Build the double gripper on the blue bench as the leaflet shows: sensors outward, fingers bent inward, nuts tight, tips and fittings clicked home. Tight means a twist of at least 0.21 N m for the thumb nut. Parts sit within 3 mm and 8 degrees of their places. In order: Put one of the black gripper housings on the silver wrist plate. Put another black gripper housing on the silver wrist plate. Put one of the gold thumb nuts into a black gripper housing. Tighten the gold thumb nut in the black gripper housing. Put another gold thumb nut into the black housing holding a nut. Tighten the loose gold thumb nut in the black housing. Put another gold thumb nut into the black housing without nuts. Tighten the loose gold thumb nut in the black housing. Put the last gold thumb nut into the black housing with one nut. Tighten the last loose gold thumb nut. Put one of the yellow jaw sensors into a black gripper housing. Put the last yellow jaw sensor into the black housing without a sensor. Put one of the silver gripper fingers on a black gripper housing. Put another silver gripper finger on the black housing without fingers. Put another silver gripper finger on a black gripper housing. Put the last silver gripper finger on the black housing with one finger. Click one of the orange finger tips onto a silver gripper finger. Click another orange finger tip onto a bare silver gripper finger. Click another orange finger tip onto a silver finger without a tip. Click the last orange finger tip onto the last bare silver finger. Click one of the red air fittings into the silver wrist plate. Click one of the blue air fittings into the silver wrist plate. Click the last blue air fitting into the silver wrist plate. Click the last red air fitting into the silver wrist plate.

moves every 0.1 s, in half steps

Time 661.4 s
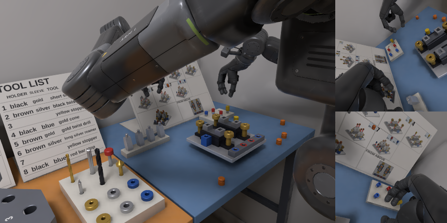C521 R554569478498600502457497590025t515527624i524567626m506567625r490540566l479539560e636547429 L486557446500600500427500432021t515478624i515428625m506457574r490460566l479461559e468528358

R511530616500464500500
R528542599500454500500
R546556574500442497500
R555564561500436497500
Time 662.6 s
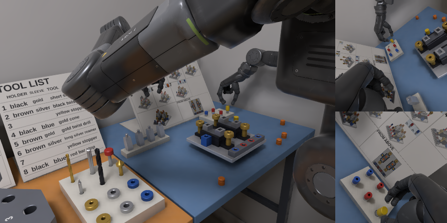C521 R564589506500600500414499551025t515527624i524567626m506567625r490540566l479539560e637538437 L486557446500600500427500432021t515478624i515428625m506457574r490460566l479461559e467528358

hold
R500506500
R500514500499500498500
R500520500
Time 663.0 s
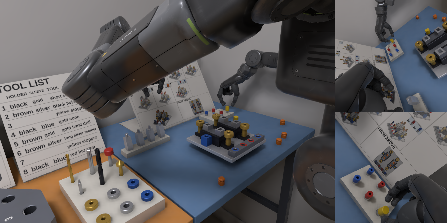C521 R564591506500600500414500551025t515527624i524567626m506567625r490540566l479539560e636538437 L486557446500600500427500432021t515478624i515428625m506457574r490460566l479461559e467528358

R502522499
R500518497
R500514497
hold
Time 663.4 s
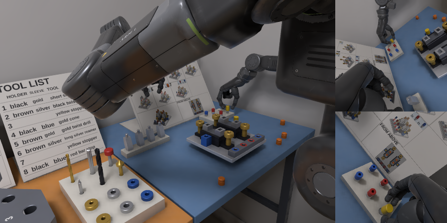C521 R564595506500600500414500551025t515527624i524567626m506567625r490540566l479539560e635539437 L486557446500600500427500432021t515478624i515428625m506457574r490460566l479461559e467528358

hold
hold
Rt500505500i500494500m500495500
hold
Ri500494500m500495500
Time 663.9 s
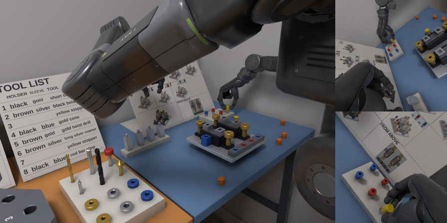C521 R564595506500600500414500551016t515531624i524561626m506563625r490540566l479539560e635539437 L486557446500600500427500432021t515478624i515428625m506457574r490460566l479461559e467528358

Rt500504500i500494500m500495500
Ri500494500m500495500
Rt500501501i500498500m500495500
Rt500501500i500497499m500499500
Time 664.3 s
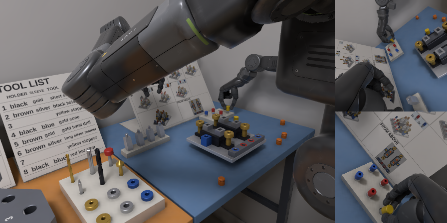C521 R564595506500600500414500551012t515531625i524558626m506558626r490540566l479539560e635539437 L486557446500600500427500432021t515478624i515428625m506457574r490460566l479461559e467528358

Rt501509497i499495498m500497498r500500499l500500499
Rt502516494i498492497m500495496r500500497l500500497
Rt502514495m499494497l501500497
Rt502514496r500500497
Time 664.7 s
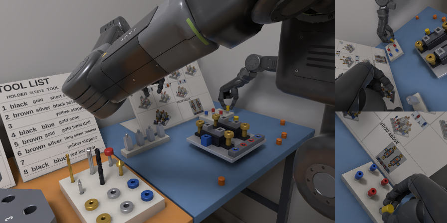C521 R564595506500600500414500551009t515534624i524557626m506558625r491540563l479539557e635539437 L486557446500600500427500432021t515478624i515428625m506457574r490460566l479461559e467528358

R500494497i499491497r500500497l501501497
R500474497m500493497
R501452494t502514495r499500497l500500498
R492438481r499500497l500500498
